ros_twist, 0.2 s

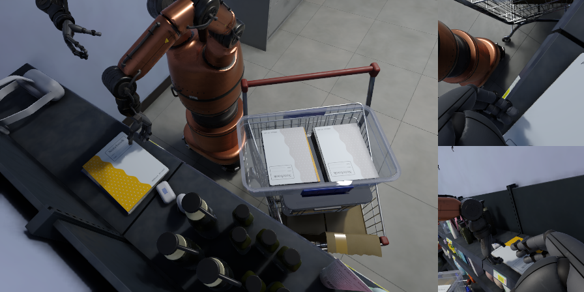R 433 -90 1265, -35 84 -40, 91 40 5, 81, tips 13 -10 103, 18 89 104, 3 90 105, -11 90 102. L 590 198 1101, 70 -3 -71, 71 -3 70, 40, tips 12 -13 104, 17 -66 105, 3 -66 105, -10 -66 102. Camera 736 710 1757, -36 -36 -86, -57 81 -10

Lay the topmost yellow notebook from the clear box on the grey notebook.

right_twist: {linear: {x: 0.000, y: 0.000, z: 0.000}, angular: {x: 0.00, y: 0.00, z: 0.00}}
right_gripper: {position: 0.081}
right_thumb: {thumb_x: 0.000, thumb_y: 0.000, thumb_z: 0.000}
right_index: {index_x: 0.000, index_y: 0.000, index_z: 0.000}
right_middle: {middle_x: 0.000, middle_y: 0.000, middle_z: 0.000}
right_ring: {ring_x: 0.000, ring_y: 0.000, ring_z: 0.000}
left_twist: {linear: {x: -0.055, y: 0.014, z: 0.054}, angular: {x: 0.01, y: -0.13, z: 0.20}}
left_gripper: {position: 0.040}
left_thumb: {thumb_x: 0.000, thumb_y: 0.000, thumb_z: 0.000}
left_index: {index_x: 0.000, index_y: 0.000, index_z: 0.000}
left_middle: {middle_x: 0.000, middle_y: 0.000, middle_z: 0.000}
left_ring: {ring_x: 0.000, ring_y: 0.000, ring_z: 0.000}
